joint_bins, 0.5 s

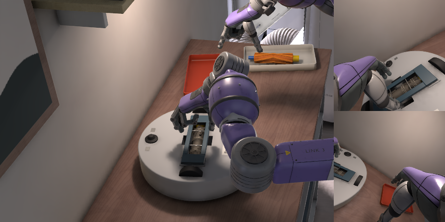R joints 136 50 -67 111 -104 98 -123, 532 -178 236, 0 0 -100, 100 0 0, 72, tips 15 -12 123, 15 105 124, 6 44 74, -10 40 66. L joints 127 31 -77 103 58 -96 76, 589 78 129, -1 0 -100, -98 -19 1, 66, tips 15 -6 124, 24 -87 125, 6 -87 125, -10 -40 66. Torso joints 286. Base. Camera 152 1186 1064, 34 -73 -59, -93 -35 -11

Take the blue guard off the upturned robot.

128 128 128 128 128 128 128 190 128 128 128 128 128 128 128 128 128 128 128 128 125 123 126 124 124 130 130 176 128 128 128 128 128 128 128 128 128 128 128 128 128 128 128 128
